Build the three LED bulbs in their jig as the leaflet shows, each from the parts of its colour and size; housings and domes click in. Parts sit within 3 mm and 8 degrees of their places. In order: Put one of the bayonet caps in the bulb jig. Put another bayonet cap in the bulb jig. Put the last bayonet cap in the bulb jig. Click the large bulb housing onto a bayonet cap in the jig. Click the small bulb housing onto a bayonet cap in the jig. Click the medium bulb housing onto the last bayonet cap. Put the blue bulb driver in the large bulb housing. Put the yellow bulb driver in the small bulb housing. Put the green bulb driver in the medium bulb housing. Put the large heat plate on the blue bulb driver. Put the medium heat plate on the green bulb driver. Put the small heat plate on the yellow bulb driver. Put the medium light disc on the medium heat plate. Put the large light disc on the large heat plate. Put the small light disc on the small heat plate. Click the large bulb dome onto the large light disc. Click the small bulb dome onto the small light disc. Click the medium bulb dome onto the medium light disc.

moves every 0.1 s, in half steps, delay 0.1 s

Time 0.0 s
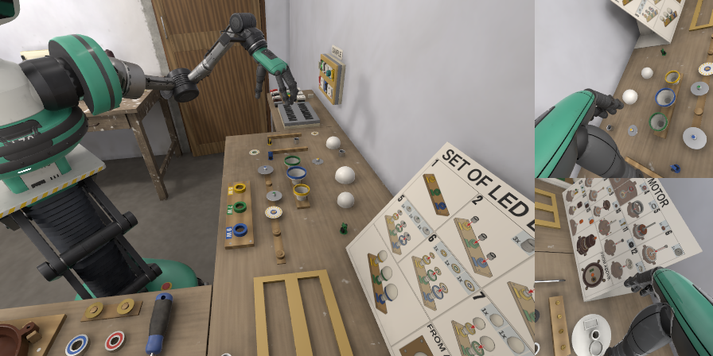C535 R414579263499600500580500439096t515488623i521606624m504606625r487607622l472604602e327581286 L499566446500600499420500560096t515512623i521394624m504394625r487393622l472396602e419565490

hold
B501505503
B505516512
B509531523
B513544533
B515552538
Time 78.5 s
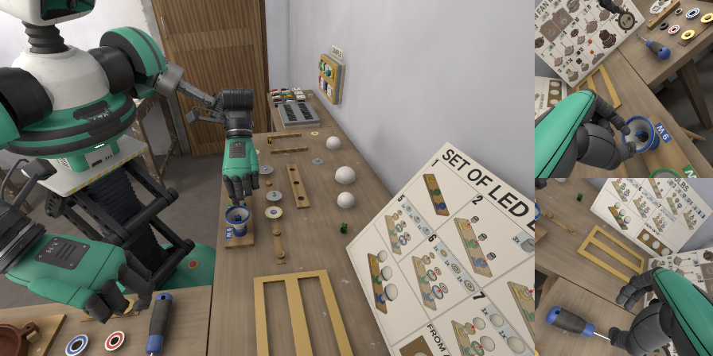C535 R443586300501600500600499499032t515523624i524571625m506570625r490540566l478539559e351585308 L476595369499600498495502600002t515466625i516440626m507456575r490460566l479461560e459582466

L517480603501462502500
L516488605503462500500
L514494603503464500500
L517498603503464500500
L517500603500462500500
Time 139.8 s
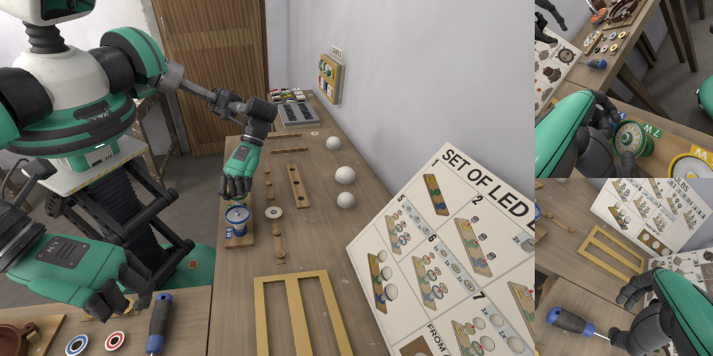C535 R443586300501600500600499499032t515523624i524571625m506570625r490540566l478539559e351586308 L474606383496600501551502586027t516483607i516423609m506456574r490459565l478461559e459580476

L515454496499508498500
L535458493499512498500
L566478487499512498500
L580512483499512498500
L578544482499514498500
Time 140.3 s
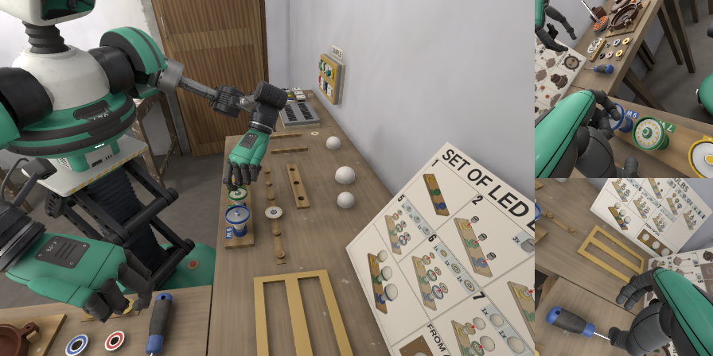C535 R443586300501600500600499499032t515523624i524571625m506570625r490540566l478539559e351586308 L481597382497600500557502582035t515488611i515419612m506456574r490460566l478461559e463576470

L561564488499514496500
L542566492499512496500
L525556496499510496500
L513542497499510496500
L504528499
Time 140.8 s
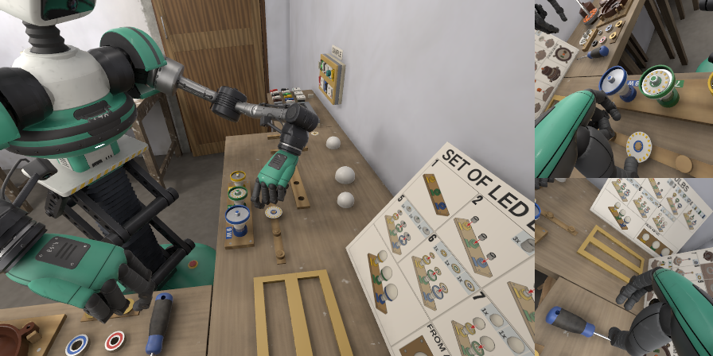C535 R443586300500600500600500499032t515523624i524571625m506570625r490540566l478539559e351586308 L496611379498600499566502575035t515488611i515419612m506456574r490460566l478461559e464574459

hold
L500504500
hold
hold
L500506500
L500516500
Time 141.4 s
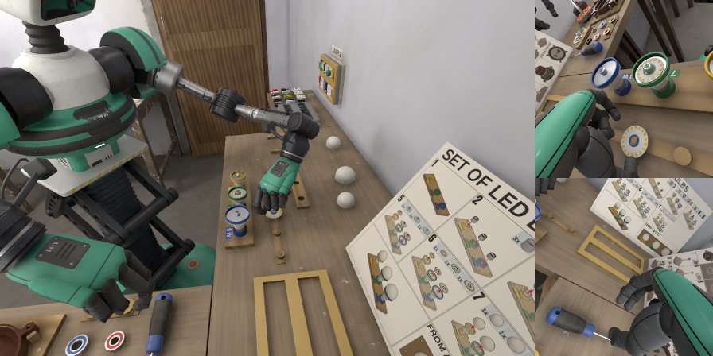C535 R443586300501600500600499499032t515523624i524571625m506570625r490540566l478539559e351586308 L497615378500600499568501573035t515488611i515419612m506456574r490460566l478461559e463575458

L500526500
L501528502
L501522502
L500514500500502500500
hold
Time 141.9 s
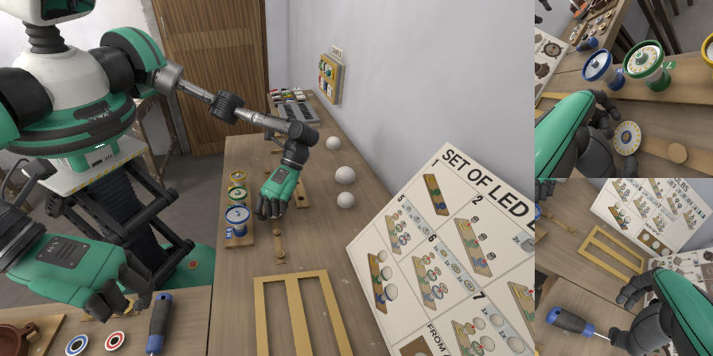C535 R443586300500600500600499499032t515523624i524571625m506570625r490540566l478539559e351586308 L497620378500600499568501573035t515488611i515419612m506456574r490460566l478461559e462576457

hold
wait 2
Lt501497496i501503496
Lt501495495i501505495
hold
Lt500496498i500504499
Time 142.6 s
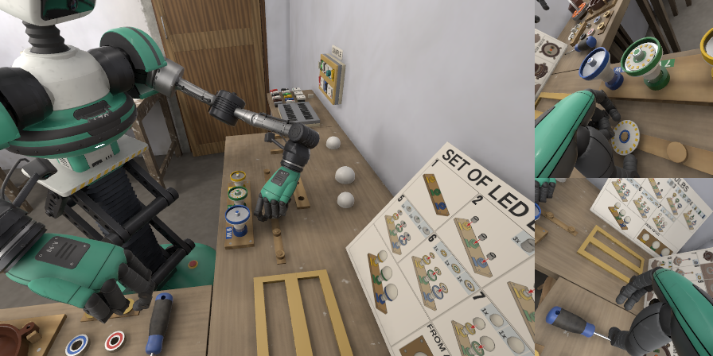C535 R443586300501600500600499499032t515523624i524571625m506570625r490540566l478539559e351586308 L497621378500600499568501573031t516485608i516422609m506456574r490460566l478461559e462576457

Lt501495499i501505500
Lt501495500
Li501505500
Lt499500500i500502499m500500499
Lt499498499i500504498m500500497r500500498l501499498
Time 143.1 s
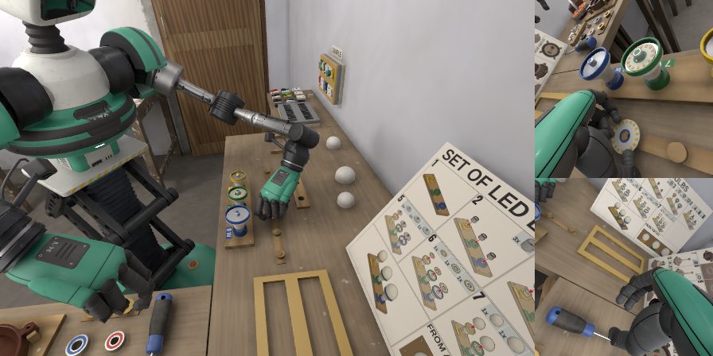C535 R443586300501600500600499499032t515523624i524571625m506570625r490540566l478539559e351586308 L497621378500600499568501573024t517480607i517426608m506456574r490460566l478461559e462576457

Lt500497499r500500497
Lt500496499i500504499m500500497l501500497
L500494500m500500497r500500497l500500498
L500486500500498500500m500500497r500500497l500500498
L500468500500494500500m500500497l500500498
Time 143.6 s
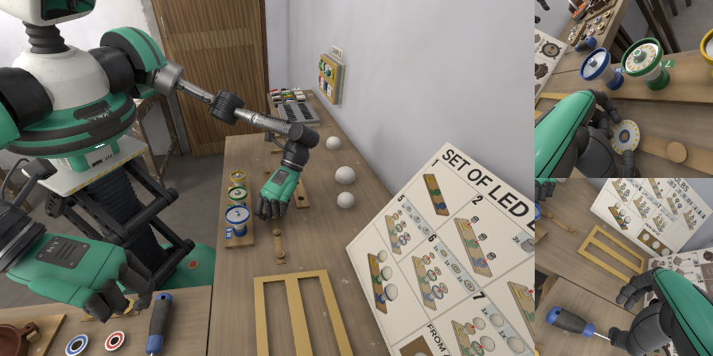C535 R443586300500600500600499499032t515523624i524571625m506570625r490540566l478539559e351586308 L497621378500600499568501573024t516481607i516426608m507456570r490460562l479460556e462576457

L497454500498492501500m500500497r500500497l500499498
L491436495498490501500
L483424488500490500500m500500497r500499498l500499498e510482513
L470420475500490500500e511482507
L454428464500488500500
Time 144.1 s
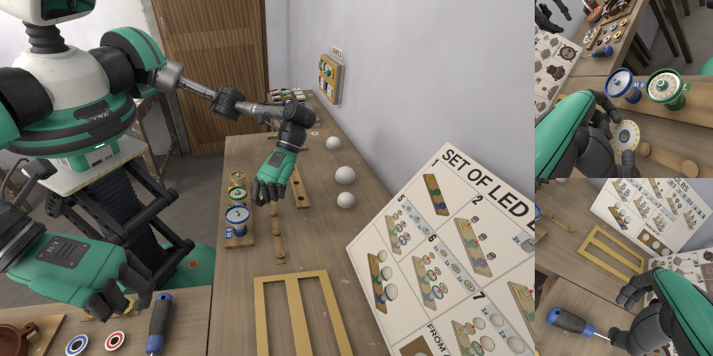C535 R443586300501600500600499499032t515523624i524571625m506570625r490540566l478539559e351585308 L494606377500600499562501578024t516481607i516426608m507456565r490459558l478459553e464574459

L439450454500488500500r500499499
L433470450498490501500
L439496454500490503500
L452512464498490501500
L467520477500492500500
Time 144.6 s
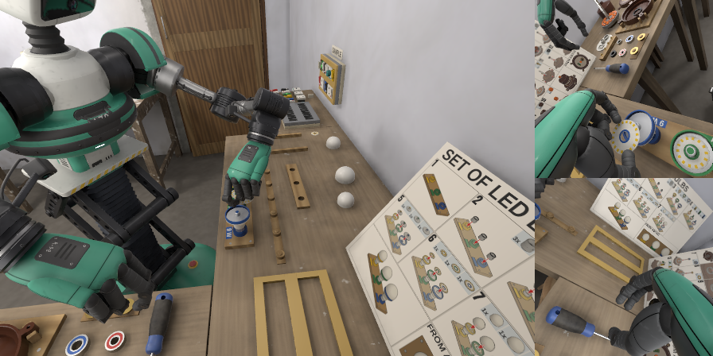C535 R443586300501600500600499499032t515523624i524571625m506570625r490540566l478539559e351586308 L479597365499600499554501584024t516481607i516426608m507456565r490458557l478459553e464574457

L482518486500494500500
L492510493
hold
hold
hold
L501504502
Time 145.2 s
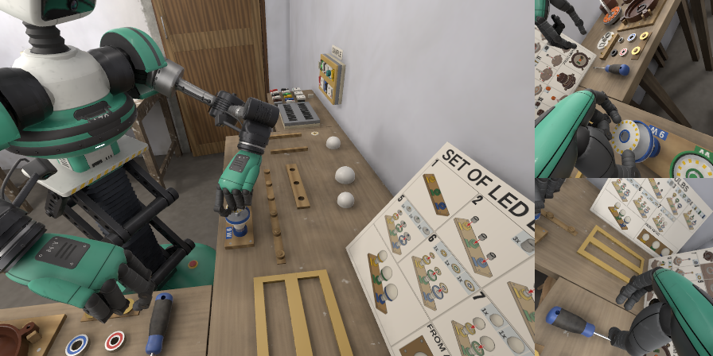C535 R443586300501600500600499499032t515523624i524571625m506570625r490540566l478539559e351586308 L476600363500600498551502586024t516481607i516426608m507456565r490458557l478459553e462577457

L501508502498500501500
L500510500
L500510500
L500512500
L500512500
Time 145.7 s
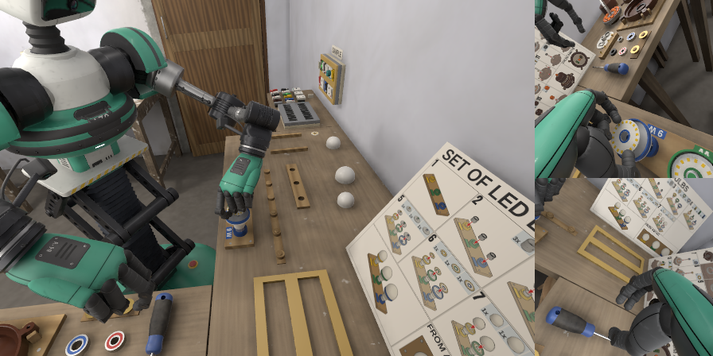C535 R443586300501600500600499499032t515523624i524571625m506570625r490540566l478539559e351586308 L476603363499600498551503586024t516481607i516426608m507456565r490458557l478459552e462578457

L500510500
L500510500
L500508500
hold
hold
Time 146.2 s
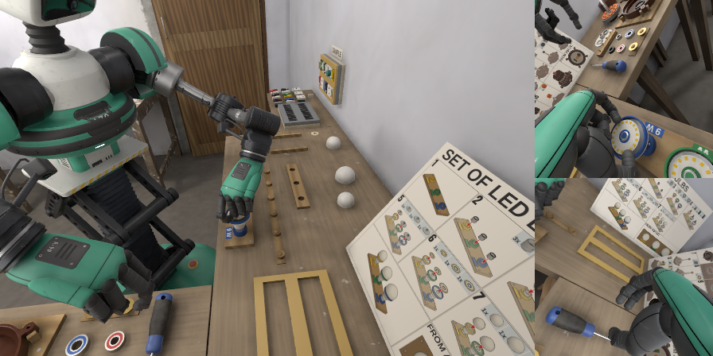C535 R443586300501600500600499499032t515523624i524571625m506570625r490540566l478539559e351586308 L476605363499600498551503586024t516481607i516426608m507456565r490458557l478459552e461579457

L498500501
hold
Lt500498500i500502500
Lt499500500i500501500
Lt499501500i500499500
Lt499502500i500498499
Lt500503501i499497500
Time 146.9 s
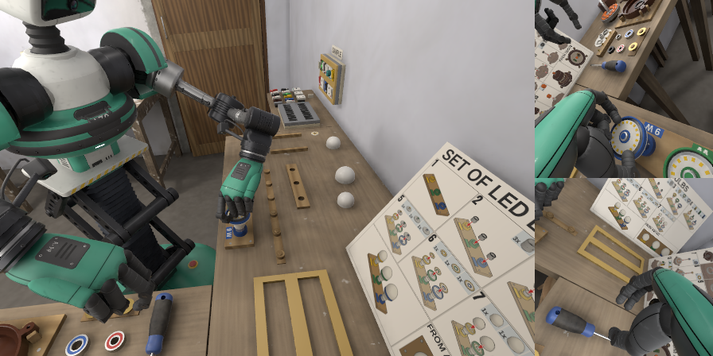C535 R443586300501600500600499499032t515523624i524571625m506570625r490540566l478539559e351586308 L476605363499600498551503586025t516481607i516426608m507456565r490458557l478459552e461579458

Li499496500m500501504r500501503l500500502
Lt501502500m500500506r500502503l500500503
Lt500501500i500498500m500500505r500502503
Lr500500502
Ll500501501
